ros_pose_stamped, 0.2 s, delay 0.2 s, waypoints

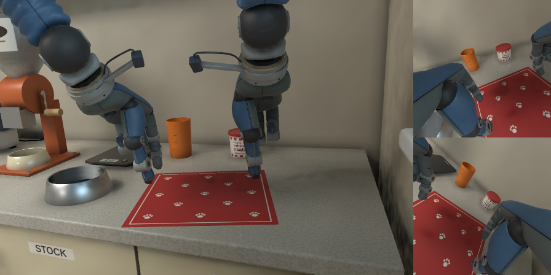R 808 -194 955, -1 -4 -100, 96 27 -2, 36, tips 27 32 198, 27 117 199, 11 70 119, -18 64 106. L 744 29 953, 6 -23 -97, -96 -27 0, 36, tips 26 -32 198, 27 -117 199, 11 -70 120, -18 -65 106. Camera 111 -353 1189, 91 35 -24, 34 -94 -6
right_pose: {position: {x: 0.8080, y: -0.1937, z: 0.9546}, orientation: {x: 0.603, y: 0.797, z: -0.017, w: 0.010}}
right_gripper: {position: 0.0358}
right_thumb: {thumb_x: 0.0266, thumb_y: 0.0320, thumb_z: 0.1976}
right_index: {index_x: 0.0269, index_y: 0.1175, index_z: 0.1995}
right_middle: {middle_x: 0.0107, middle_y: 0.0699, middle_z: 0.1195}
right_ring: {ring_x: -0.0182, ring_y: 0.0644, ring_z: 0.1064}
left_pose: {position: {x: 0.7441, y: 0.0292, z: 0.9529}, orientation: {x: 0.792, y: -0.600, z: 0.094, w: 0.071}}
left_gripper: {position: 0.0360}
left_thumb: {thumb_x: 0.0261, thumb_y: -0.0319, thumb_z: 0.1982}
left_index: {index_x: 0.0265, index_y: -0.1174, index_z: 0.1994}
left_middle: {middle_x: 0.0109, middle_y: -0.0702, middle_z: 0.1197}
left_ring: {ring_x: -0.0182, ring_y: -0.0647, ring_z: 0.1061}

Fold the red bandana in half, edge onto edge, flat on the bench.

right_pose: {position: {x: 0.8076, y: -0.1945, z: 0.9458}, orientation: {x: 0.604, y: 0.797, z: -0.012, w: 0.016}}
right_gripper: {position: 0.0362}
right_thumb: {thumb_x: 0.0266, thumb_y: 0.0312, thumb_z: 0.1971}
right_index: {index_x: 0.0265, index_y: 0.1177, index_z: 0.1995}
right_middle: {middle_x: 0.0105, middle_y: 0.0699, middle_z: 0.1194}
right_ring: {ring_x: -0.0182, ring_y: 0.0644, ring_z: 0.1066}
left_pose: {position: {x: 0.7438, y: 0.0298, z: 0.9445}, orientation: {x: 0.791, y: -0.600, z: 0.096, w: 0.070}}
left_gripper: {position: 0.0362}
left_thumb: {thumb_x: 0.0266, thumb_y: -0.0312, thumb_z: 0.1982}
left_index: {index_x: 0.0265, index_y: -0.1173, index_z: 0.1992}
left_middle: {middle_x: 0.0107, middle_y: -0.0702, middle_z: 0.1203}
left_ring: {ring_x: -0.0182, ring_y: -0.0654, ring_z: 0.1065}
